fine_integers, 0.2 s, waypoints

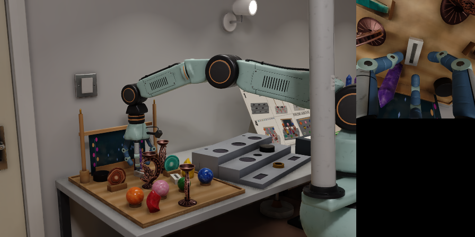R 621 310 59, 0 -2 -100, 5 100 -2, 51, tips 0 -33 147, 28 17 147, -29 17 147. Base. Camera -583 952 469, 81 -55 -18, -56 -83 -2
62143,31007,5932,-741,-31378,269,5056,0,-3322,14653,2836,1657,14681,-2939,1663,14656,0,0,0

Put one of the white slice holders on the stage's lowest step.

62564,30632,5810,-2597,-31229,563,4668,0,-3081,14598,2529,1449,14578,-2639,1518,14602,2,0,0
